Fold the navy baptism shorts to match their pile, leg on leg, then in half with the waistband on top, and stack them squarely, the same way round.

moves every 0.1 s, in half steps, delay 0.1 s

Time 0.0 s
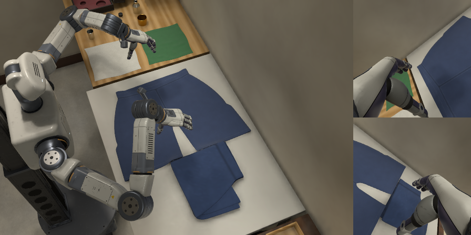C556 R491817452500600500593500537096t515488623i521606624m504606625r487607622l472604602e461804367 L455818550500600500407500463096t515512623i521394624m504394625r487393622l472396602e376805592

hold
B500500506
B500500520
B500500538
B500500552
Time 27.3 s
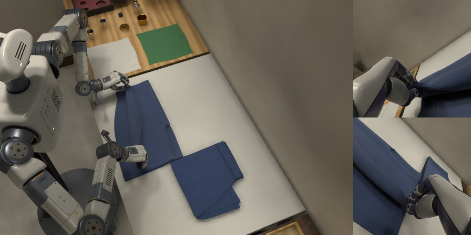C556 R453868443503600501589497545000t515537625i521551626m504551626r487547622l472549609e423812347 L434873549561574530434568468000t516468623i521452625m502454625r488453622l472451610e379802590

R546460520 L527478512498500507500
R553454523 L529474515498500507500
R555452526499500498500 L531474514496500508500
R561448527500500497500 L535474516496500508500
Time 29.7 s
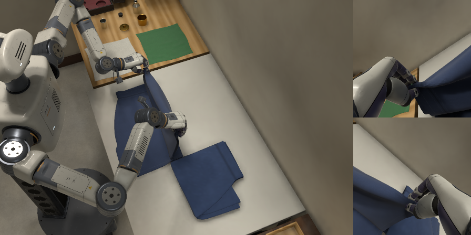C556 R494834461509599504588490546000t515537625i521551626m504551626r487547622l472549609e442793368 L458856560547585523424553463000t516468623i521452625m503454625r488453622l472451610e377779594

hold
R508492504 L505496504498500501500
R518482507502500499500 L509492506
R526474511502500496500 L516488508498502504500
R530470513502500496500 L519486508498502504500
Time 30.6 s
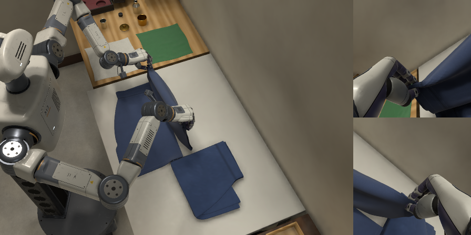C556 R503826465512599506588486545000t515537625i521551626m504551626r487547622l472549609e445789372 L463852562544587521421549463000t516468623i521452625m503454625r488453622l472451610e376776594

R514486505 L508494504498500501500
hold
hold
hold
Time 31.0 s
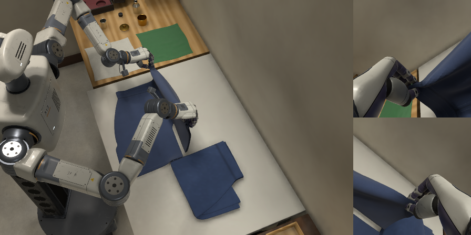C556 R505824466513599507588486545000t515537625i521551626m504551626r487547622l472549609e445788374 L464851563543588520421548463000t516468623i521452625m503454625r488453622l472451610e376775594

hold
hold
hold
hold
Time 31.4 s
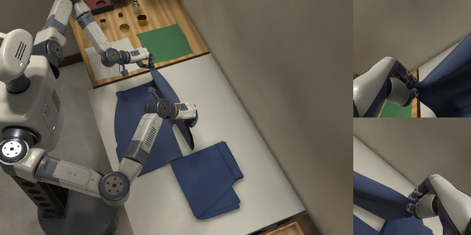C556 R505824466513599507588485545000t515537625i521551626m504551626r487547622l472549609e445788374 L464851563544588520421548463000t516468623i521452625m503454625r488453622l472451610e376775594

hold
hold
hold
hold
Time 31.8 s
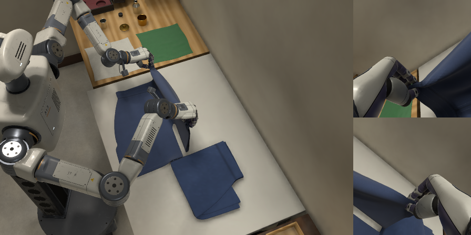C556 R505824466513599507588485545000t515537625i521551626m504551626r487547622l472549609e445788374 L464851563544588520421548463000t516468623i521452625m503454625r488453622l472451610e376775594

hold
hold
hold
R489504496 L493500498
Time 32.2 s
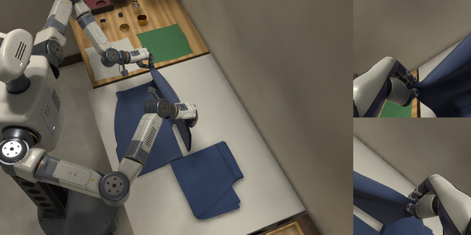C556 R505824466513599507588485545000t515537625i521551626m504551626r487547622l472549609e445788374 L464851563544588520421548463000t516468623i521452625m503454625r488453622l472451610e376775594

R477508490 L486502495502500499500
R469514486498500501500 L482504493503500498500
R466516485 L481506492502500496500
R465520487500500503500 L480508490502500496500
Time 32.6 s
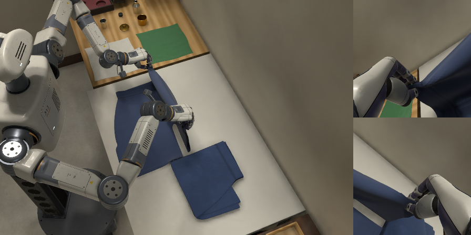C556 R501826464513599506588486545000t515537625i521551626m504551626r487547622l472549609e445789372 L461852562545587521421549463000t516468623i521452625m503454625r488453622l472451610e376775594

R463524485498500504500 L477510490502500496500
R463528485498500504500 L476510491502498496500
R462532484 L476512491502498496500
R462536484500500503500 L474514489502500496500
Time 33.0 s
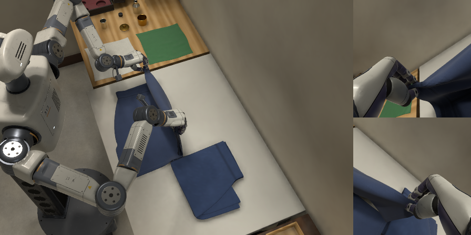C556 R493831461511599506588488545000t515537625i521551626m504551626r487547622l472549609e443791367 L457854560547585522423552463000t516468623i521452625m503454625r488453622l472451610e376776594

R462542484498500504500 L473516488502500496500
R462544484498500504500 L476516488504498495500
R461546485498500504500 L476520488504498495500
R462546484498500504500 L474522489504500495500
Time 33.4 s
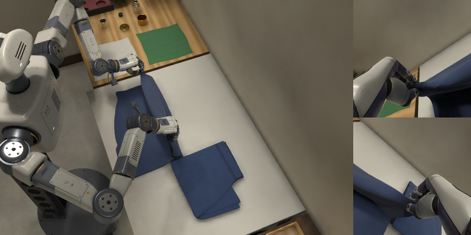C556 R486839457509599505589490545000t515537625i521551626m504551626r487547622l472549609e440796363 L452857557550583524425555464000t516468623i521452625m503454625r488453622l472451610e377779594

R461548482498500504500 L474522489502500496500
R461546482498500504500 L474522489502500493500
R459546483498500504500e478532481 L476522488502498493500
R462546484498500504500 L476522488502498493500
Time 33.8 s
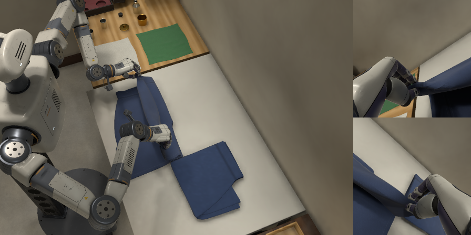C556 R478849454506600503589493545000t515537625i521551626m504551626r487547622l472549609e436800359 L447861555553581526427559465000t516468623i521452625m503454625r488453622l472451610e378784594

R462546484498500504500 L477522490504498495500
R464546482 L477524490505500494500
R462546484498500504500 L477524490504500492500
R465544484 L478522491502500493500e508530491
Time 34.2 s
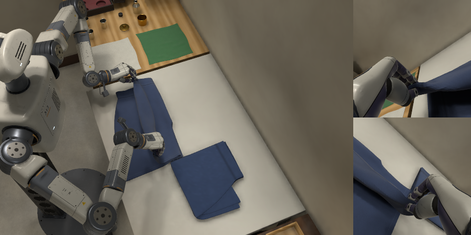C556 R470858450504600502589495545000t515537625i521551626m504551626r487547622l472549609e432806356 L442866553557578528430563466000t516468623i521452625m503454625r488453622l472451610e379791593

R467540487 L480520490504498495500
R469538486497500502500 L484520492504498495500
R470536487 L482520493504500495500
R472534489500498503500 L482518493502500493500
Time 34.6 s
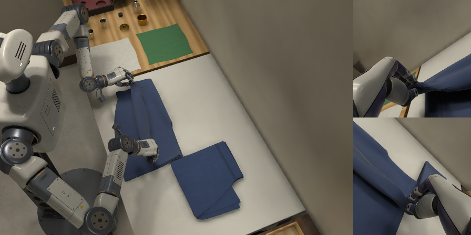C556 R463866447502600501589497545000t515537625i521551626m504551626r487547622l472549609e428810353 L439870551560574530433567467000t515468623i521451625m503454625r488453622l472451610e380798591

R474532489500498503500 L482518493502500493500
R480528490 L488516494
R483524491498502501500 L489512496503500498500
R489514496
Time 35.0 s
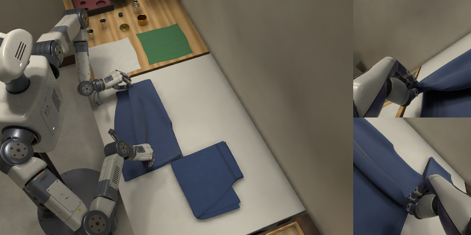C556 R458873445501600501589499546000t515537625i521551626m504551626r487547622l472549609e425813351 L436873550562572531436570468000t515468623i521451625m503454625r488453622l472451610e380803589

L497502500
R500500500
hold
hold
L500500500
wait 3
R495506496500498503500 L496504498
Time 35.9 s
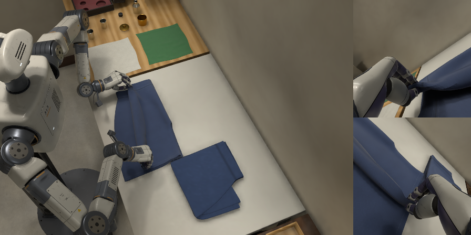C556 R457874445501600500589499545000t515537625i521551626m504551626r487547622l472549609e424814351 L435874550563571532436570469000t515468623i521451625m503454625r488453622l472451610e380804589

R488512494498498504500 L490508497500500497500
R483518491498500504500 L486512495
R480522490498500504500 L484514492
R479524489498500504500 L484514492
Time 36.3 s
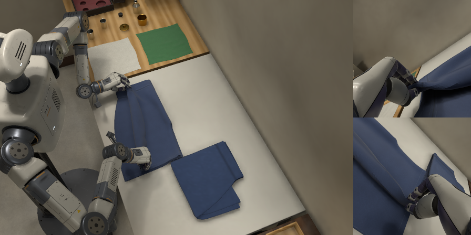C556 R455876444499600499589501546000t515537625i521551626m504551626r487547622l472549609e423815350 L433875549563570532437571469000t515468623i521452625m502454625r488453622l472451610e379806588

R480522487496500505500 L484514492500500497500
R482520489 L485512494
R486516491498500504500 L488512494
R491510494 L493506498
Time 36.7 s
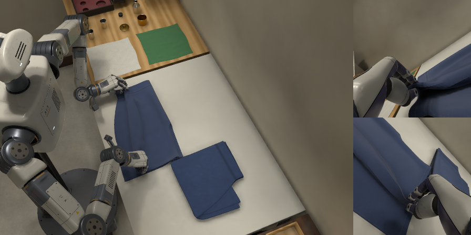C556 R451881441496600498589505546000t515537625i521551626m504551626r487547622l472549609e421816349 L430878547564570532438572469000t515468623i521452625m502454625r488453622l472451610e379809587

hold
hold
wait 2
Rt504534484i498482492m500492496r500502500l500502500 Lt503472489i498517492m502506496r500498500l500498500
Rt502515493i500497498m500503498r499511501l498509501 Lt501486496i499502498m501494500r499491501l498490501
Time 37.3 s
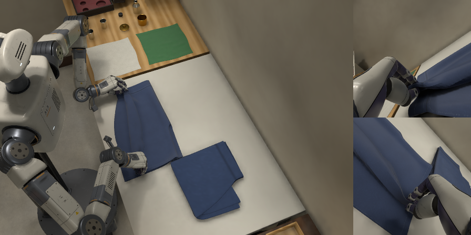C556 R450882441495600498589506546000t515536625i521551626m504551626r487547622l472549609e420817349 L430879547564570532438572469000t515468623i521452625m502454625r488453622l472451610e379810586

Rt500494499i500514500m500514500r499521501l499520501 Lt500504501i500486501m501481501r499480500l499479501
Rt499485500i499518500m501519501r500521500l500521500 Lt500511501i500484500m501480500r500479500l501479500
Rt499481500i499518499m501516500l501513499 Lt500514501i500480499m502483499l502486499
Rt499489501i499510499m500508500l501507499 Lt500509501m501491499r501493499
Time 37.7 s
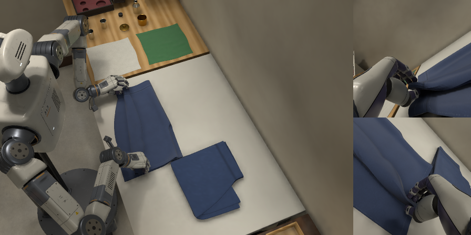C556 R450882441495600497589506546023t515529624i522566626m504567626r487568622l471569610e420817349 L430879547564570532438572469022t515473624i521437625m503434626r487433622l472430610e379810586

Rt500497500i500502499m500502500 Lt500502501i500494500m500497500
Ri500499500
Li500501501
hold
R497500500 L499500498
R492500499498500501500 L496496498498498504500
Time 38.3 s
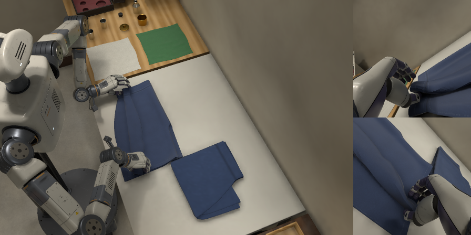C556 R450882441495600498589506546034t515522624i521571625m504571625r487571622l472574609e420817349 L430879547564570532438572469034t515478625i521428626m504429625r488429621l472427610e379810586

R488500497498500504500 L493492498496498505500
R486500495498498504500 L490490497498500507500
R485500494498498504500 L488494497496500508500
R482500493496498505500 L486496495494500509500
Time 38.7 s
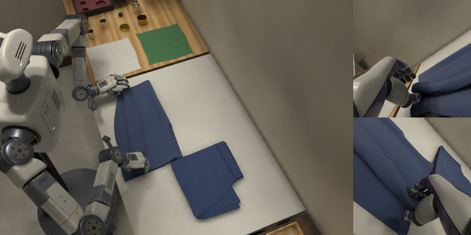C556 R448882440493600497588508546034t515522624i521571625m504571625r487571622l472574609e420816348 L428877547562572531436569467034t515478625i521429626m504429625r488429621l472427610e378808587

R481500492496498505500 L485498494494500509500
R481500492496498505500 L485500494496500511500
R480500493496498505500 L482500493496500511500
R480500493496498505500 L482498493496500511500
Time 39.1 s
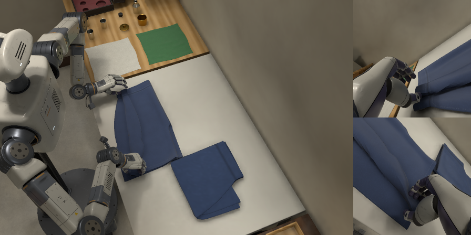C556 R444882439490599494587512547034t515522624i521571625m504571626r487571622l472574609e420816347 L425877545557577529431564465034t515478625i521429626m504429625r488429621l472427610e378806588

R478500491496498505500 L481498492494500509500
R478500491498498507500 L481500492494500509500
R481500492498498507500 L480500493494500509500
R482498493496498505500 L481498495496500511500
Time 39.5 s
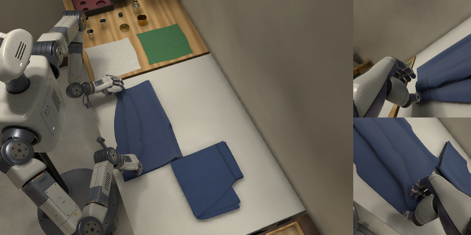C556 R440882437486599492586516548034t515522624i521571625m504571626r487571622l472574609e419815346 L421877544551582526427557463034t515478625i521429626m504429625r488429621l472427610e377804589

R482498493498498504500 L484498495496500511500
R482498493498498504500 L485500494496500508500
R485500494498498504500 L485500494496500505500
R488500494498498504500 L486500495496500505500
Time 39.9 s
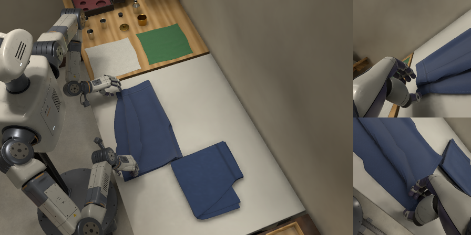C556 R436881435483598490585520549034t515522624i521571625m504571626r487571622l472574609e419815345 L418877542546586523423551461034t515478625i521429626m504429625r488429621l472427610e376802590

R490500497 L490500497498500504500
L496500498500500503500
L499500498
R500500500
